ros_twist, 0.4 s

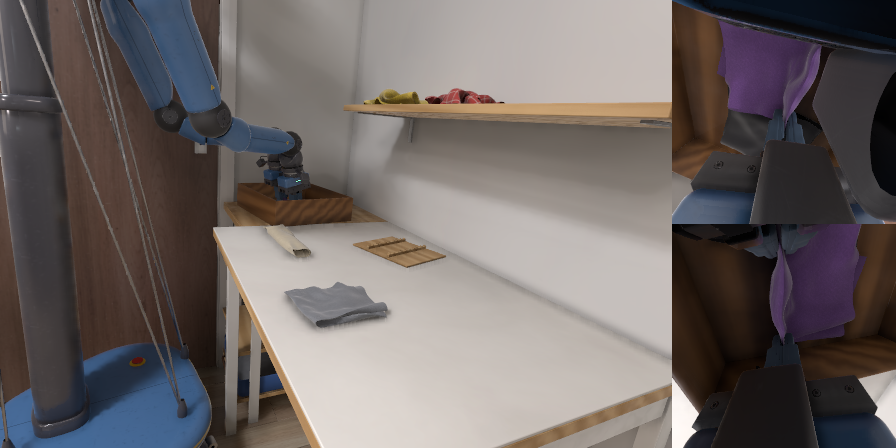R 561 -8 41, 21 5 -98, 97 11 21, 4. L 563 106 47, 21 5 -98, -97 -10 -21, 7. Base. Camera -68 -1113 336, 56 79 -25, 82 -56 8

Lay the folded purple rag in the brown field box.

right_twist: {linear: {x: -0.017, y: 0.004, z: 0.001}, angular: {x: 0.00, y: 0.12, z: 0.00}}
right_gripper: {position: 0.002}
left_twist: {linear: {x: -0.016, y: 0.003, z: 0.001}, angular: {x: 0.00, y: 0.13, z: 0.00}}
left_gripper: {position: 0.005}
cmd_vel: {linear: {x: 0.000, y: 0.000}, angular: {z: 0.000}}
